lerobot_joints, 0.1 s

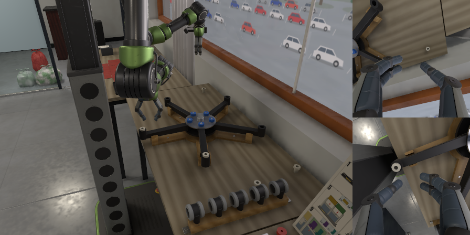R joints -63 -27 110 38 -92 77, 107 -29 163, 2 -2 -100, 97 -26 2, 36, tips 0 -27 146, 12 26 147, -12 26 146. L joints 11 3 108 -30 -85 -133, 499 355 311, -1 0 -100, 46 89 -1, 37, tips 0 28 145, 12 -26 146, -12 -27 146. Torso joints 797. Base. Camera -85 -1026 740, 26 83 -50, 95 -32 -3
{"right_j1.pos": -63.0, "right_j2.pos": -27.0, "right_j3.pos": 109.9, "right_j4.pos": 37.7, "right_j5.pos": -92.2, "right_j6.pos": 76.7, "right_grip.pos": 28, "right_thumb_x.pos": 0.0, "right_thumb_y.pos": -27.2, "right_thumb_z.pos": 145.5, "right_index_x.pos": 11.5, "right_index_y.pos": 25.8, "right_index_z.pos": 146.6, "right_middle_x.pos": -11.5, "right_middle_y.pos": 25.7, "right_middle_z.pos": 146.5, "left_j1.pos": 10.6, "left_j2.pos": 3.4, "left_j3.pos": 107.8, "left_j4.pos": -30.3, "left_j5.pos": -84.9, "left_j6.pos": -132.6, "left_grip.pos": 30, "left_thumb_x.pos": 0.0, "left_thumb_y.pos": 27.9, "left_thumb_z.pos": 145.1, "left_index_x.pos": 11.5, "left_index_y.pos": -26.3, "left_index_z.pos": 146.0, "left_middle_x.pos": -11.5, "left_middle_y.pos": -26.7, "left_middle_z.pos": 146.4, "t1.pos": 796.7, "forward.pos": 0.0, "left.pos": 0.0, "turn_left.pos": 0.0}

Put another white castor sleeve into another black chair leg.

{"right_j1.pos": -45.3, "right_j2.pos": -31.1, "right_j3.pos": 116.3, "right_j4.pos": 37.8, "right_j5.pos": -95.5, "right_j6.pos": 75.6, "right_grip.pos": 28, "right_thumb_x.pos": 0.0, "right_thumb_y.pos": -27.5, "right_thumb_z.pos": 145.5, "right_index_x.pos": 11.5, "right_index_y.pos": 25.9, "right_index_z.pos": 146.5, "right_middle_x.pos": -11.5, "right_middle_y.pos": 25.8, "right_middle_z.pos": 146.4, "left_j1.pos": 14.7, "left_j2.pos": 10.2, "left_j3.pos": 92.4, "left_j4.pos": -32.2, "left_j5.pos": -78.3, "left_j6.pos": -125.9, "left_grip.pos": 30, "left_thumb_x.pos": 0.0, "left_thumb_y.pos": 28.0, "left_thumb_z.pos": 145.1, "left_index_x.pos": 11.5, "left_index_y.pos": -25.8, "left_index_z.pos": 146.1, "left_middle_x.pos": -11.5, "left_middle_y.pos": -26.9, "left_middle_z.pos": 146.4, "t1.pos": 796.7, "forward.pos": 0.0, "left.pos": 0.0, "turn_left.pos": 0.0}
